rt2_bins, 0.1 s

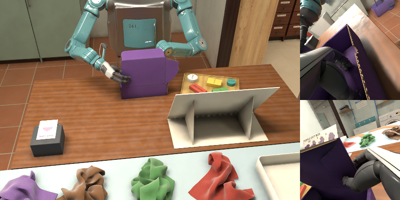R 603 -73 969, -2 91 -42, 100 4 3, 4, tips 16 40 121, 21 58 124, 4 60 124. L 503 11 857, 1 -1 -100, -33 94 -1, 65, tips 15 -6 124, 21 -87 125, 4 -85 125. Base. Camera 1879 -31 1866, -77 4 -63, 5 100 0

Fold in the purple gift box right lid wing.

0 130 121 128 128 128 128 237 128 126 128 129 130 128 128 128 128 128 128 128 128 128 128 88 128 128 128 128 128 128 128 128 128 128 128 128
